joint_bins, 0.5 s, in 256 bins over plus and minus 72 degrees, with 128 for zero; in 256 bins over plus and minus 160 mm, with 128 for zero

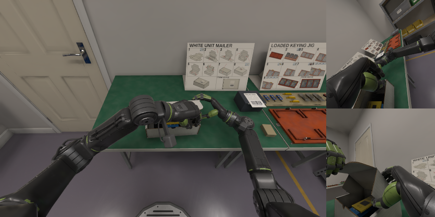R joints 18 21 0 77 119 -64 -49, 527 -156 131, 11 95 -30, 69 15 71, 66, tips 16 7 124, 21 89 125, 4 88 125, -13 87 122, -27 84 109. L joints 46 15 -53 121 45 -69 13, 388 -110 189, 15 -34 -93, -38 85 -37, 6, tips 15 -36 125, 21 -57 126, 4 -58 125, -12 -58 121, -29 -59 109. Torso joints 445. Base. Head 0 47. Camera 102 -1 584, 68 0 -73, 0 -100 0

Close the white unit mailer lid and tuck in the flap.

128 128 128 128 128 128 128 136 127 125 129 128 130 128 128 129 128 128 128 128 128 128 128 139 125 134 123 138 122 128 17 128 128 128 128 128 128 128 128 128 128 128 128 129 127 128 128 128 128 128 128 128
